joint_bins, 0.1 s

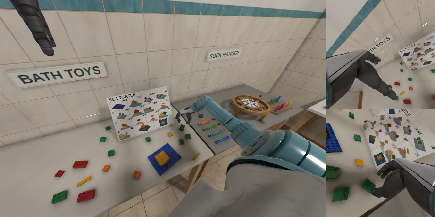R joints 15 51 4 70 77 -65 -50, 452 -522 75, -1 2 -100, 90 44 0, 44, tips 15 17 124, 24 76 126, 6 77 125. L joints 122 -5 -57 62 64 -114 59, 472 -32 598, 0 0 -100, -100 0 0, 96, tips 15 12 123, 21 -106 124, 4 -106 125. Torso joints 385. Base. Camera 111 -55 634, 61 -50 -62, -63 -77 0

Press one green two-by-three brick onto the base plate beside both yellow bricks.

130 128 127 126 128 128 126 118 128 128 128 128 128 128 128 128 128 128 128 128 128 128 128 128 255 128 128 128 128 128 128 128 128 128 128 128 128 128
